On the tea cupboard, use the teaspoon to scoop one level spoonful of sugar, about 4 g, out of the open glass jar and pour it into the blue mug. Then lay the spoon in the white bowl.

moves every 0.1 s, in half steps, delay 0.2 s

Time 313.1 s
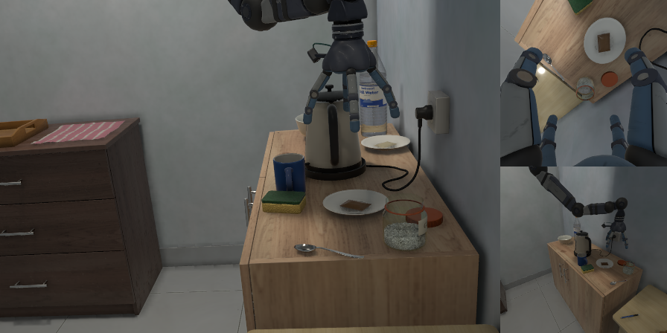C518 R547556504500600500599500490150t500414647i586500647m500586647r414500647e508504558

hold
R501502502500496500500t500504500i496500500m500496500r504500500
R501504502500488500500t500507500i493500500m500493500r507500500
R499508504500480500500t500510500i490500500m500490500r510500500
R500510506500472500500t500510500i490500500m500490500r510500500
R501512510500466500500t500509500i490500500m500490500r510500500
R501512510500464500500t500507500i489500500m500489500r511500500
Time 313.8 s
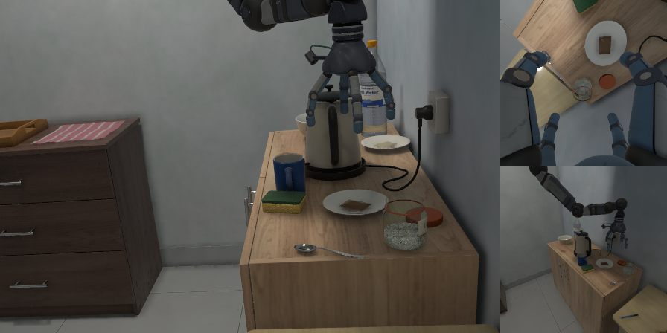C518 R547558505500600500600500507132t500426647i574500647m500574647r426500647e508504558

R499514511500464500500t500505500i489500500m500489500r511500500
R500514508500464500500t500505500i489500500m500489500r511500500
R500514508500464500500t500506500i489500500m500489500r511500500
R501512510500464500500t500507500i489500500m500489500r511500500
R501514510500464500500t500508500i489500500m500489500r511500500
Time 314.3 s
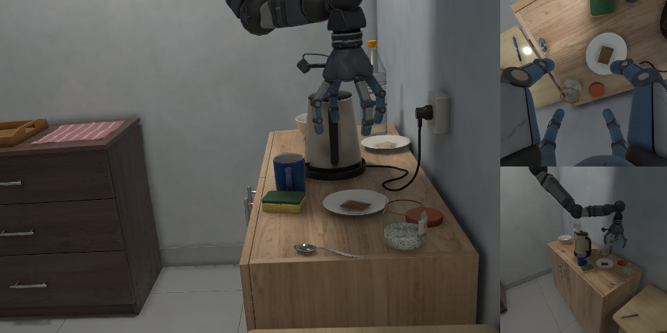C518 R547561507500600500593500537109t500435647i559500647m500559647r441500647e507506561

R501514510500464500500t500509500i489500500m500489500r511500500
R501514510500462500500t500509500i488500500m500488500r512500500
R501512510500462500500t500509500i488500500m500488500r512500500
R500512508500464500500t500508500i488500500m500488500r512500500
R500514508500464500500t500509499i488500499m500488499r512500499
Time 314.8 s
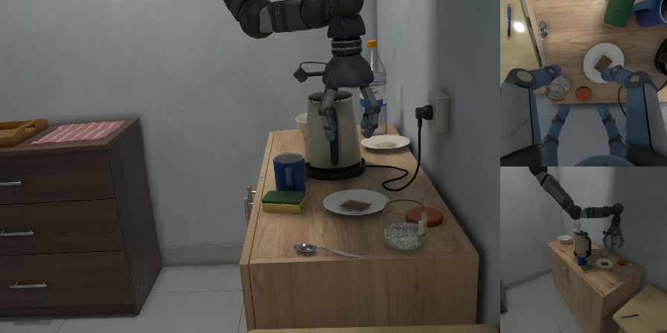C518 R547565510500600500572500569076t500449647i541500647m500541647r459500647e506508563

R500514508500464500500t500510500i488500500m500488500r512500500
R499514511500464500500t500511500i488500500m500488500r512500500
R499512511500464500500t500512500i488500500m500488500r512500500
R500512508500464500500t500512500i494500500m500494500r506500500
R500514508500464500500t500511500i494500500m500494500r506500500
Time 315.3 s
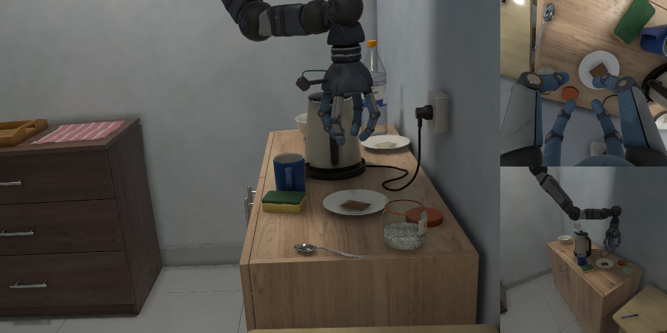C518 R547569513500600500548500588047t500463647i526500647m500526647r474500647e506510565

R501514510500464500500t500511500
R501514510500462500500t500501500i496500499m500496499r504500499
R500512508500462500500t500505498i490500496m500490496r510500496
R501514510500464500500t500502500i500500499m500500499r500500499
R501514510499464498500t500505500
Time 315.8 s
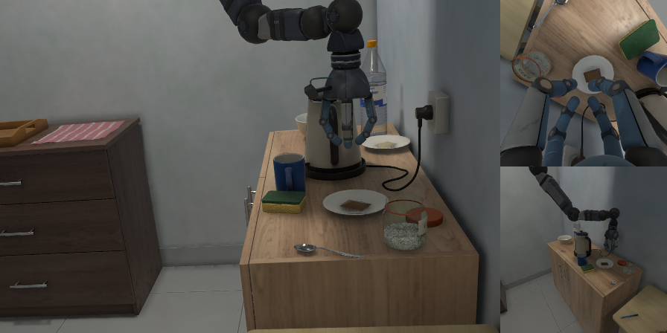C518 R547572515500600500515500599028t500474647i519500646m500519646r481500646e505512567

R501514510500464500500t500503501i504500502m500504502r496500502
R498512509500464500500t500504498i494500498m500494498r506500498
R500512508500464500500t500509495i485500493m500485493r515500493
R500512508500466500500t500501500i501500500m500501500r499500500
R500510506500472500500t500498502
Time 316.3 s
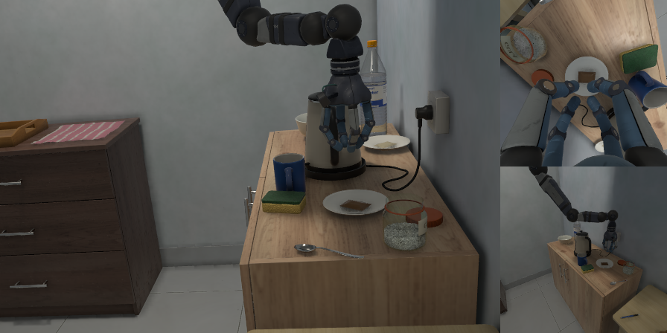C518 R547576518500600500478500598011t500484644i511500643m500511643r489500643e504513569

R500508506500478500500
R499506504500486500500i505500502m500505502r495500502
hold
hold
hold
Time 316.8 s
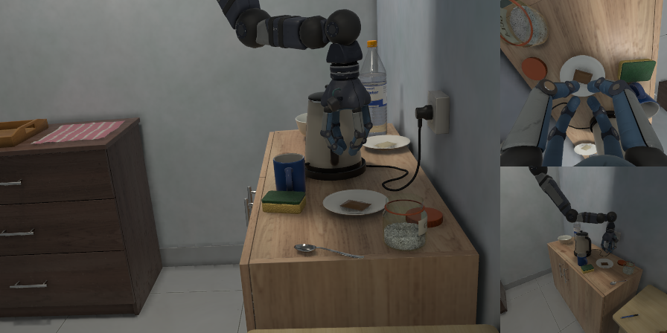C518 R547578519500600500465500594024t500480647i520500646m500520646r480500646e504514570

B504500500
B515500500
B530499500
B543499500
B553499500
B559499500
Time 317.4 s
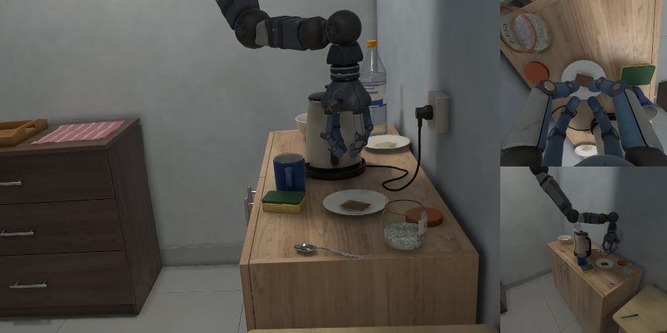C518 R546578508500600500465500594024t500480647i520500646m500520646r480500646e502514559

B560499499
B556499499
B549499500
B538499500
B525499500
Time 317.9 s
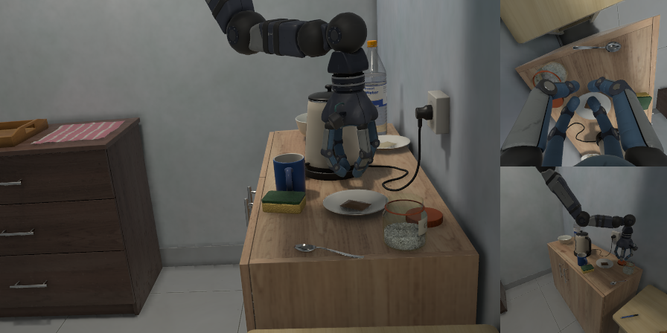C518 R542577480500600500465500594024t500480647i520500646m500520646r480500646e499514529

hold
hold
hold
hold
hold
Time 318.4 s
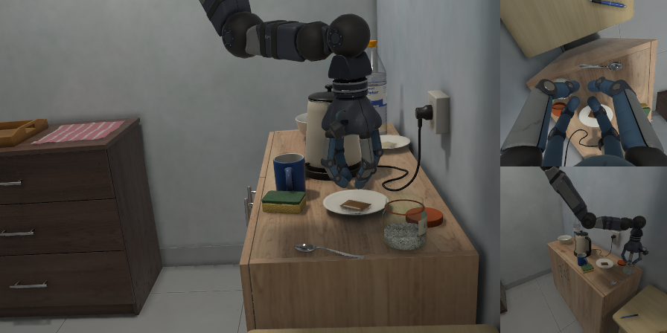C518 R541578472500600500465500594024t500480647i520500646m500520646r480500646e498514523

hold
R500504500
R500516500e500516500
R500532500e500534500
R500546500e500544500
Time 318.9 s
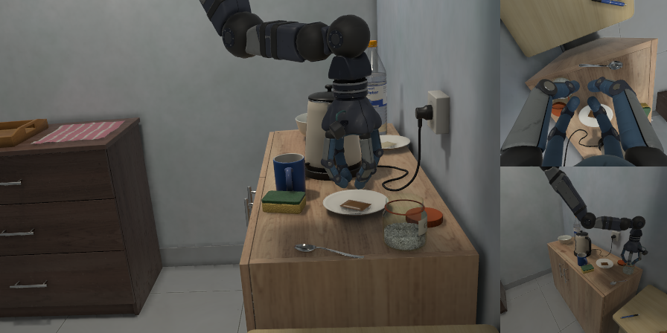C518 R541580471500600500465500594024t500480647i520500646m500520646r480500646e498515523

R500554500e500544500
R500550500e500542500
R500542500e500542500
R500538500e500542500
R500536500e500542500
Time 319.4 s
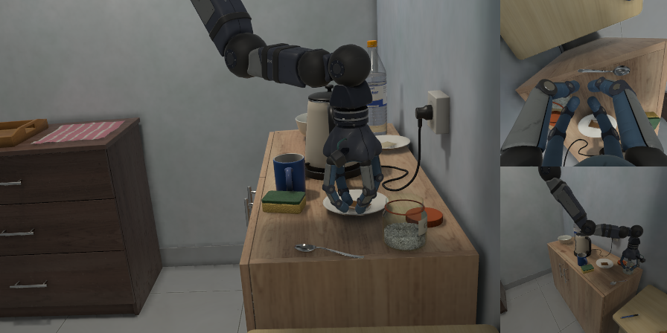C518 R541592471500600500465500594024t500480647i520500646m500520646r480500646e498526522

R500528500e500540500
hold
hold
hold
hold
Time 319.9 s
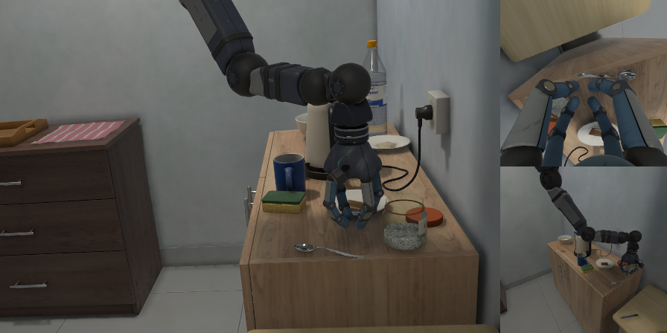C518 R541597471500600500465500594024t500480647i520500646m500520646r480500646e498534523

hold
R500508500
R500518500500498500500
R500532500500496500500
R502544499500496500500
R502552499500496500500
